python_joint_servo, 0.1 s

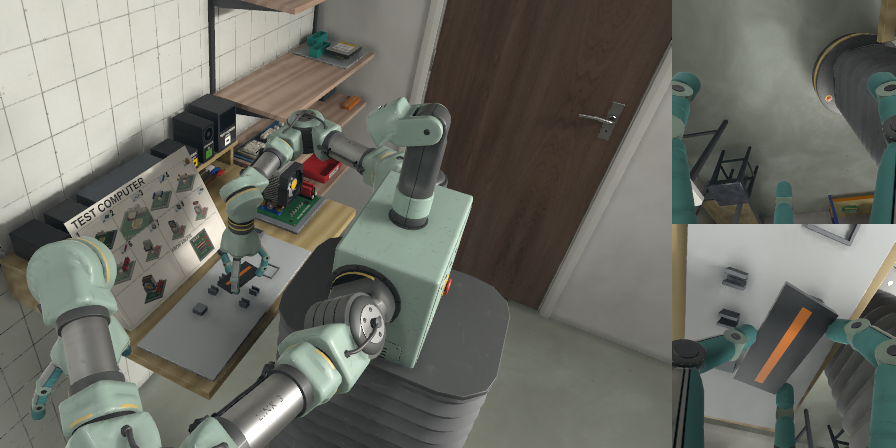R joints 87 28 -99 119 -128 98 73, 403 -87 86, 0 0 -100, -98 20 0, 70, tips 0 -35 148, 40 25 147, -40 24 147. L joints 139 80 -114 119 -123 138 -85, 329 428 307, 0 0 -100, 30 -95 0, 142, tips 0 82 147, 71 -41 147, -71 -41 147. Torso joints 368. Base. Camera -89 765 1011, 24 -76 -60, -92 -38 12
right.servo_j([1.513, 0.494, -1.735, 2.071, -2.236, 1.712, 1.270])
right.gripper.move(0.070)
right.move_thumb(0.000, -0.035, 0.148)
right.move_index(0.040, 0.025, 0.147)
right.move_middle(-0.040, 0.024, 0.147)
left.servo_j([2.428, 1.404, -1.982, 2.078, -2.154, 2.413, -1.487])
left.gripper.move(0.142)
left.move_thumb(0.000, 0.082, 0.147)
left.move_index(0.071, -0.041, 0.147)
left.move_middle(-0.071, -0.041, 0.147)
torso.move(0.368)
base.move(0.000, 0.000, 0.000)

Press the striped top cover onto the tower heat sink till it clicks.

right.servo_j([1.591, 0.672, -1.744, 2.085, -2.157, 1.707, 1.062])
right.gripper.move(0.055)
right.move_thumb(0.000, -0.030, 0.147)
right.move_index(0.040, 0.022, 0.147)
right.move_middle(-0.040, 0.022, 0.147)
left.servo_j([2.428, 1.406, -1.983, 2.076, -2.156, 2.414, -1.489])
